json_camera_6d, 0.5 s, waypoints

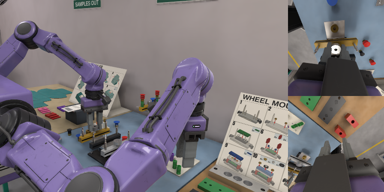R 105 158 582, -4 96 27, 17 28 -95, 38. L -197 123 907, -4 96 27, 85 -11 51, 27. Base. Camera 477, 4 -96 -27
{"right": {"position": [0.105, 0.158, 0.582], "rotation": [0.984, -0.008, 0.179, 0.175, 0.275, -0.945], "gripper": 0.038}, "left": {"position": [-0.197, 0.123, 0.907], "rotation": [-0.519, -0.252, 0.817, 0.854, -0.109, 0.509], "gripper": 0.027}, "base": [0.000, 0.000, 0.000]}

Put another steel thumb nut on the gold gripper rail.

{"right": {"position": [0.105, 0.158, 0.582], "rotation": [0.984, -0.008, 0.179, 0.175, 0.275, -0.945], "gripper": 0.038}, "left": {"position": [-0.198, 0.131, 0.909], "rotation": [-0.242, -0.272, 0.931, 0.969, -0.029, 0.244], "gripper": 0.000}, "base": [0.000, 0.000, 0.000]}
